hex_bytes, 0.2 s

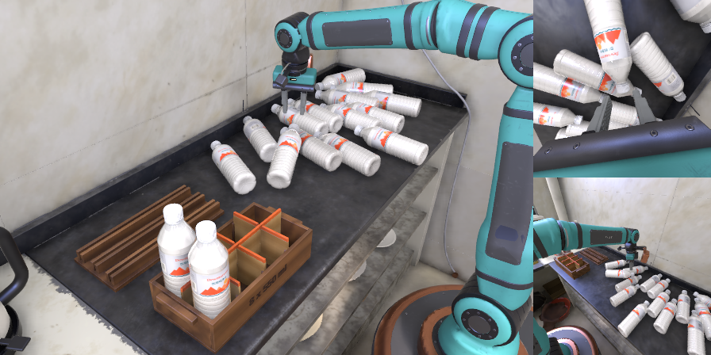R 82 529 1148, 3 99 14, -97 0 22, 38. Camera 676, 0 55 83, 100 -1 0

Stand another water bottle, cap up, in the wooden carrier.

7F3803900800800800A83
